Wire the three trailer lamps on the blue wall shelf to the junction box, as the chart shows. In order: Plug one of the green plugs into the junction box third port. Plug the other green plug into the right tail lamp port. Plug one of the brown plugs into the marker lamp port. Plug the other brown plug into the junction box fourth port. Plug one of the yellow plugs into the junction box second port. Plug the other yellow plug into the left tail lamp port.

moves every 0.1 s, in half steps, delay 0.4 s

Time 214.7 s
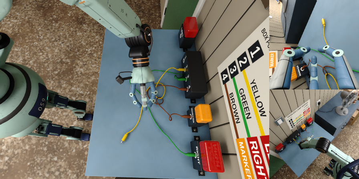C567 R509635291507561421505579561026t500479646i518510646m482510647e450529323

R477520456511542502500
R479522463510534504500
R484524470507526504500
R489522479504516504500
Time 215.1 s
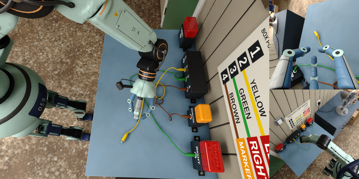C567 R502638282478567429527574562026t500479646i518510646m481510647e455534315

hold
hold
hold
R484512478500498500500
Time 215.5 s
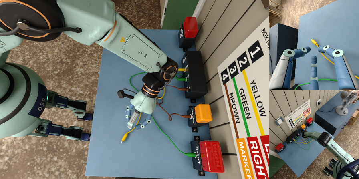C567 R498643274461571441539571559026t500479646i518510646m481510647e458539307

R470522458500496500500
R469526457500496500500
R477526469
R484526478500498500500
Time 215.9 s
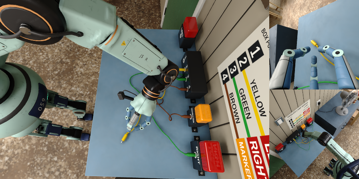C567 R497644274460571441539571559026t500479646i518510646m481510647e459540306

R491524489
R497518495
R499512499
Ri501502501m499502501
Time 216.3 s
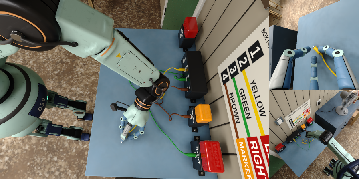C567 R491650265461571441538571559026t500479646i518510646m481510647e458539301

Rm499504501
R500506497i501505502m499505501
Rm499506501
Rt500501500i500504501m500505501
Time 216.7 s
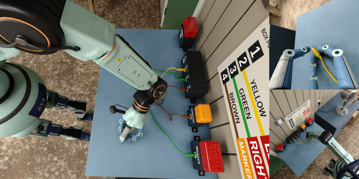C567 R491653264462571440538571560023t500479646i518507645m482507646e459541301

Rt500503499i496501499m504501499
R498506496t500506498i493499498m508499498
Rt500507497i491498496m510498496
Rt500506497i492498497m508498497
Rt500504499m507498498
hold
Rt500501500i494499498m506499498
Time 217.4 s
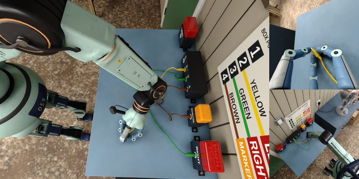C567 R491653264462571440538571560014t500484645i513505644m487505644e459541301

hold
R501502499
R501504499
R500504500
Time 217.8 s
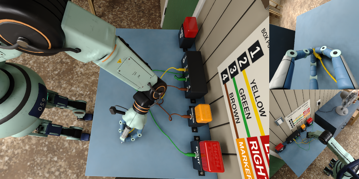C567 R491653264462571440538571560009t500488643i513504644m488504644e459541300

R500506500
hold
Ri494501498m506501498
R499506499
Ri494502498
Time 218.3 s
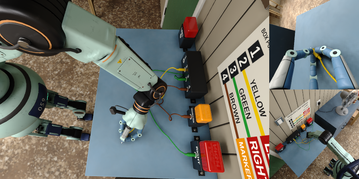C567 R491654264462571440538571560008t500488643i513503643m488503643e460541300

hold
Rt500502499
R499504499
R499494499m505502499
R499484499
R496478499500506500500t500501500i494500498m506500498
R493476499500514500500t500499500i494499498m506499497
R490480499497524500500
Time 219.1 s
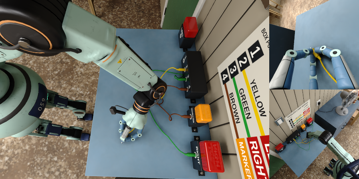C567 R491654264462571440538571560008t500488643i512503643m488503643e460542301

R490486499497534500500
R486492498500542500500
R483494498503546500500
R480496501501550499500
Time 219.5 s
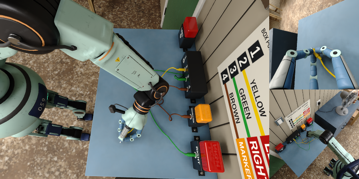C567 R490649264458571443542571557008t500489643i512505644m488505644e458539300

R479496506501550499500
R481498513501550499500
R481498518501550499500
R481498521500548500500
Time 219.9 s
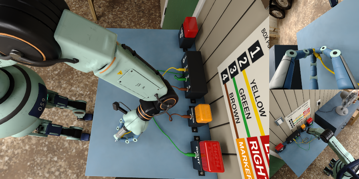C567 R486647264442571459558571540009t500488643i512504644m488505644e459542295

R483498522499546501500
R485500526501548501500
R485500529501552501500
R488500532501550501500
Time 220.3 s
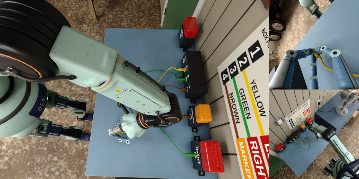C567 R481647268432572483570570516009t500488643i512504644m488505644e460543289

R489500533503548500500
R490500539501548499500
R491502543500550500500
R493502547500550500500
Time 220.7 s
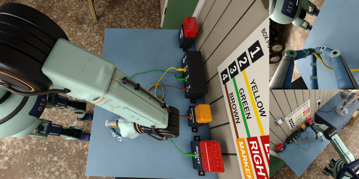C567 R478646275430571509570571490009t500488643i512504644m488505644e459544284

R495500551500550500500
R496500555501548499500
R501500559501550499500
R507500565503550500500
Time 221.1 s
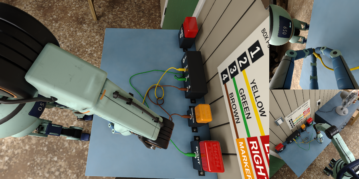C567 R476647284438571534562571466009t500488643i512504644m488504644e457541280

R513500570504548498500
R514500581503550497500
R514500590501550499500
R516500597500548500500
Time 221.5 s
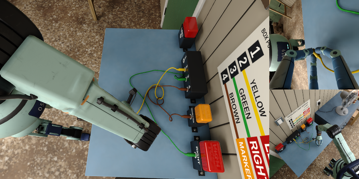C567 R477646298455571554545571445009t500488643i512504644m488504644e453535280

R519500599499548499500
R523500601496544499500
R527500596497540500500
R536500596497538500500
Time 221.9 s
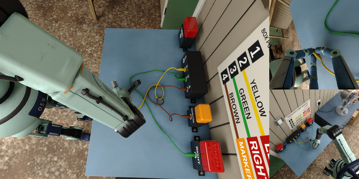C567 R481646316477570568522572434009t500488643i512504644m488504644e451529284

R541498595496538499500
R545498594494538498500
R550500592493538499500
R552500592494542500500
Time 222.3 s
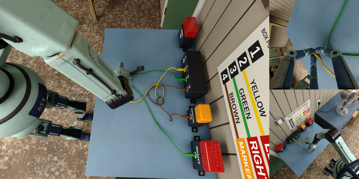C567 R487647337499572570499570428009t500488643i512504644m488504644e449523294

R557500590494546500500
R561500586493544502500
R565502581493542502500
R568504571489542501500
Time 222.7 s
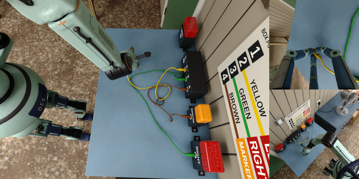C567 R498647357518575564478566429009t500488643i512504644m488504644e448522308

R572504564485542502500
R563504550487542502500
R552502538493542499500
R541502526496534499500
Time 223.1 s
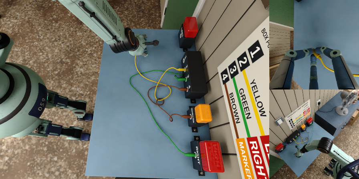C567 R512647374535578551454562437009t500488643i512504644m488504644e447523322

R532502518497526497500
R529500515498524496500
R529502515501528493500
R535504518505534488500
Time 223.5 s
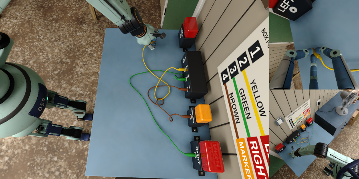C567 R524649383546583533434556450009t500488643i512504644m488504644e447529333

R539506519506538484500
R538506520507536483500
R532506515509530484500
R523506510508522485500
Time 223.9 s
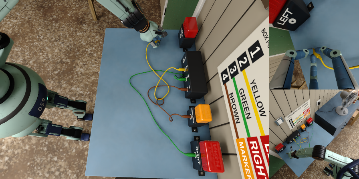C567 R530650386554581522427558463009t500488643i512504644m488504644e447533338

R514504505506514490500
R504502504
hold
R500500500
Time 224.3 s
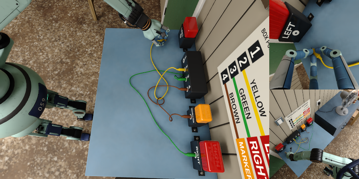C567 R538651389567573512428568485009t500488643i512504644m488504644e448540344

hold
R504500501
R516504503
R524506503
R520508502
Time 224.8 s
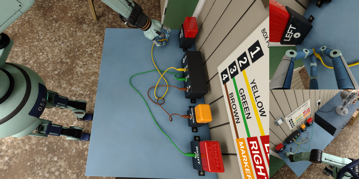C567 R539651389570571511430570489009t500488643i512504644m488504644e448543346

R513504501
R504500501t500497501i497501499m502501499
R500496500t500493503i503504501m497504501
R500494500t500492504i505506503m494506503
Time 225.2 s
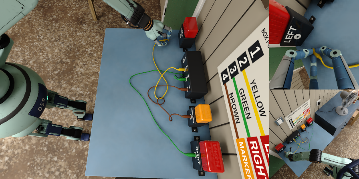C567 R542652390569571511430570489009t500488643i512504644m488504644e449545346

R500492500t500494503i506506503
R500486500t500497501i504503502
R496486496500502494500
R481488494500502484500
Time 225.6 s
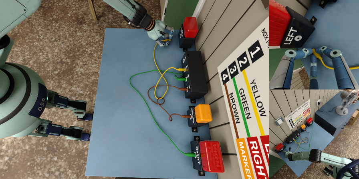C567 R543652390570571511430570489013t500485644i513506644m487506644e450546346

R469490496504500474500
R462494498505500467500
R463498499507498468500
R476502500504498480500
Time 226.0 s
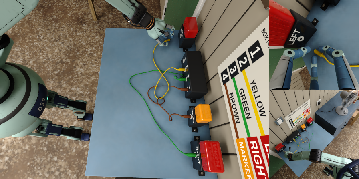C567 R543650389571570510431572490025t500479647i518511647m482510647e449544346

R492500501
hold
hold
R508508497499494501500t500501500i498499499m502499499
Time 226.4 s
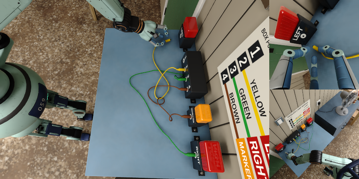C567 R536648388584553513448585492026t500479647i519511647m482511647e447542348

R517514493499488504500i499499500m501499500
R518516492499488504500
R514516493500490503500
R508516497500494503500
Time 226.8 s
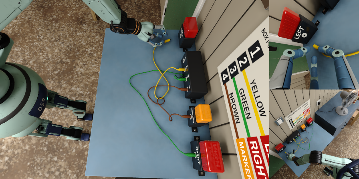C567 R535648389585550513450586492026t500479647i519511647m482511647e446542348

R504512498
R501506499500498500500m500501500
Ri500502500
Rm500503500
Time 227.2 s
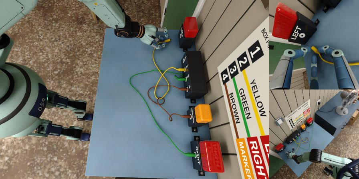C567 R538651388583552520449585488024t500480646i518510647m483510647e449545345

Ri500503500
R501504501m500504500
R503504505i500504500
R504506511i500504501m500505501
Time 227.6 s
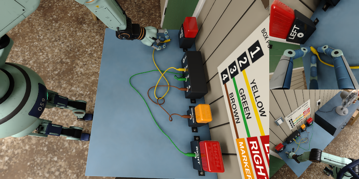C567 R539652387582553521449585487022t500480646i517508646m483508646e450546345

hold
Ri500504501m498505502
Ri499503500m498503501
R501508501t500504498i495499498m503499499
Rt500507497i491496496m507496497
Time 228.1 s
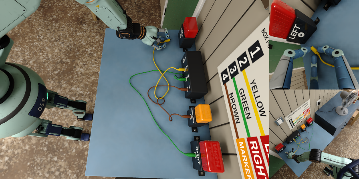C567 R539652388582553521449585487022t500480647i517509646m485509645e450546345

Rt500508497i490495496m508496496
Rt500503500i496499499m503499499
R500504500t500502499i495499498m505499498
Rt500499500i499501500m501501500
R500504500t500501500i496500499m504500499
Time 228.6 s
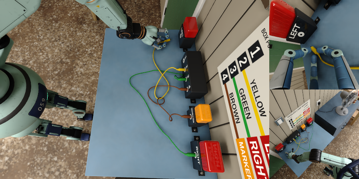C567 R539652389582553521449585487014t500484645i514507644m487506644e450546345

R500506500t500499501i499501500m501502500
Rt500501500i496500499m504500499
R501508501t500499500i499502500m501502500
Rt500501499i496501499m504501499
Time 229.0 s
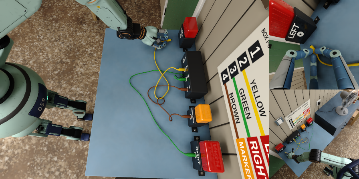C567 R539653389582553521449585487007t500487644i511504643m490504643e450547346

Ri496501498
Rt500502499
hold
Rm504502499
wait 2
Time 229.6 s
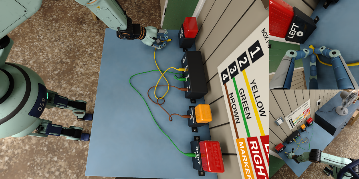C567 R539653389582553521449585487006t500488643i511502643m490502643e450547346

R500504500501500496500
R500502500502500489500
R500498500502500486500t500502500i494501499m505501498
R500494500503502487500
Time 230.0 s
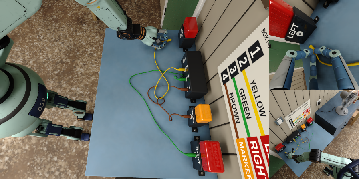C567 R539653389582553521449585487005t500489643i510502642m490501643e450547346

R504486501502506491500t500502500m505500499
R506480502501508499500i495499498
R507478504499512504500m505499498
R509480505499516507500t500502499i494498497m506498497
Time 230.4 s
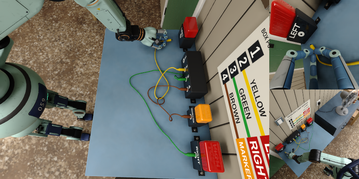C567 R539653389585548522454588488003t500490643i509503642m491502643e450549346

R509484505500514506500
hold
R501498501t500501500i495499498m505499498
Rt500496502i501502501m499502501
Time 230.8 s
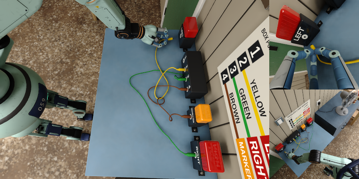C567 R540649389587546517455589491002t500491643i509503643m491503644e449547347

hold
Rt500499501i498500500m502500500
Rt500505498i494497497m507497497
Rt500498502i503503503m497502503
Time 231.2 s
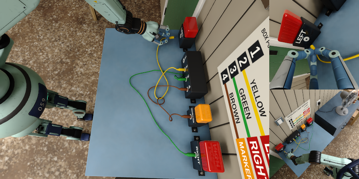C567 R542647389587548512452588494002t500491643i509503643m491503644e448546349

Rt500500502i501501503m499501503
Rt500501502m500500502
Rt500504501i497498501m504498501
Rt500505500i496498500m504498500
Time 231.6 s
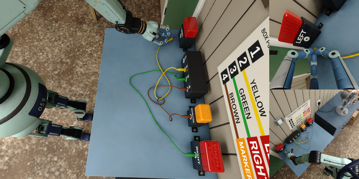C567 R542647390587548512452588494001t500490644i507504643m493503644e448546349

Rt500492500i506504500m493505500
R503500500499494504500t500488499i510506499m489506499
R504502498498488509500
R505504497496484510500t500495500i506503500
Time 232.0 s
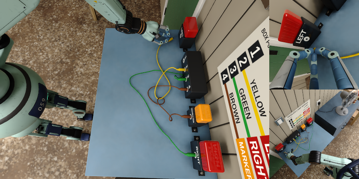C567 R542647390587548512452588494002t500491647i508505647m492504647e448546349

R505506497498484511500
R506508500498486511500m499501500
R504510498498488509500
hold
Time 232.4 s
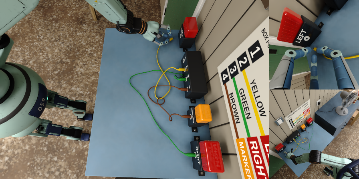C567 R542648390585551515450586491020t500481646i515509646m485509646e449545347

hold
hold
R501504499499494501500i499500500m501500500
R504508498500488503500
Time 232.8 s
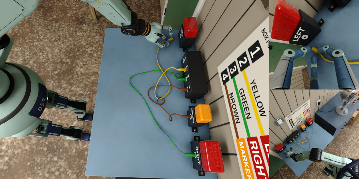C567 R543650390579557523445582484025t500480647i518510646m482510646e450545344

R503510497500490503500
R501510499499492501500
R500510500499494501500
R500508500
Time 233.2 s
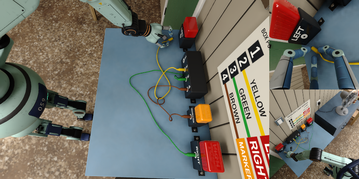C567 R543650390578558524445581482025t500480647i518510646m482510646e451545343

R500508500i500501501
Rm499503501
Ri501503501
Rm499504502
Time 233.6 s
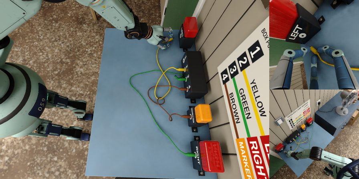C567 R543652389575559529445581479023t500480647i517509646m483508646e452546341

Ri501504501m499505502
R501504501i501505501
R502504504t500501500i500503501m500503501
Rt500504498i495499498m504499498
Rt500507498i492497497m507497497
R501506501t500508497i490496496m509496496
R501504501t500503499i495498499m504499499
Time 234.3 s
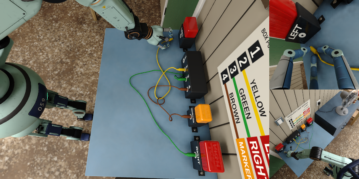C567 R543652389575559529445581478022t500480647i517508646m484508646e452546341

R500502500t500503499i495498498m505498498
R500504500t500499500i498500499m501500500
Rt500501499i496499498m504499498
R500504500t500499501i499501500m501501500
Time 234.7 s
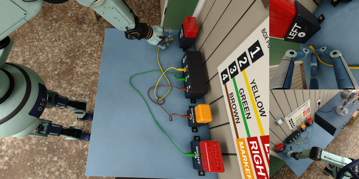C567 R543653390575559529445580478007t500487644i510505644m490505643e452546342

Rt500501499i496499498m504500498
R500506500t500502499m504500498
Rt500503499i494499498m506499498
Ri494499498
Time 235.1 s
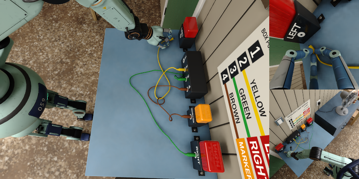C567 R543653390575559529445580478006t500488643i510504643m490504643e452547342

hold
Rt500502500i494499498
Rm506500498
R500502500501502496500t500503499i493499497
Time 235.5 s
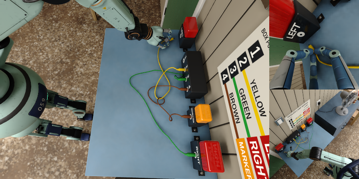C567 R543653390575559529445580478004t500489643i510503643m491502643e452547342

R500498500502504494500m507499498
R500494503502506491500t500503499
R500490503502508491500
R499486501502510494500i492498497m508498496
R501482501501514499500t500503499
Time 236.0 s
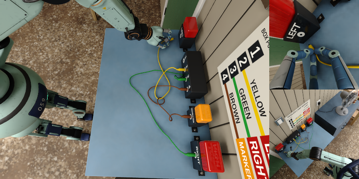C567 R543653390576558529445581479003t500490644i509502644m491502643e452547342

R503480503499516501500
R502482504499520501500
R502484504500522503500i492498496
R503484503500524503500
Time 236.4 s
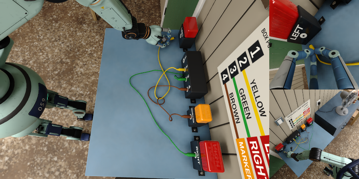C567 R543651390580554526449584484002t500491644i509503644m491503644e451547343

R503486503499524501500
R503490503499522501500
R502492504500518500500
R500494503500514500500
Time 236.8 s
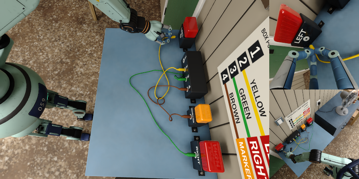C567 R544648390582555514445583491002t500492644i509503644m491503644e449545347

hold
hold
hold
R506498500500498503500
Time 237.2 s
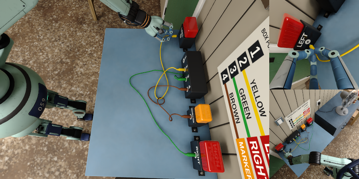C567 R544645390583556501444583500002t500492643i509503644m491503644e447546351

R510496498
R511494496500496503500
R510494498500496503500
R507496498
